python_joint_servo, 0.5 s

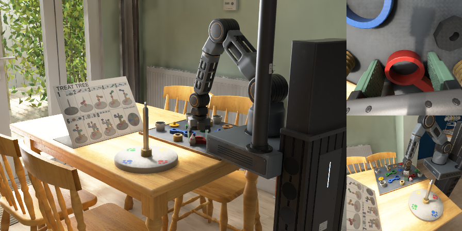R joints -3 42 120 -1 17 -151, 434 21 23, 1 -1 -100, -42 -91 0, 72. Torso joints 508. Base. Camera -903 1136 592, 78 -57 -25, -59 -81 0
arm.servo_j([-0.059, 0.731, 2.100, -0.020, 0.303, -2.633])
arm.gripper.move(0.072)
torso.move(0.508)
base.move(0.000, 0.000, 0.000)

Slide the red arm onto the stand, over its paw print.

arm.gripper.move(0.045)
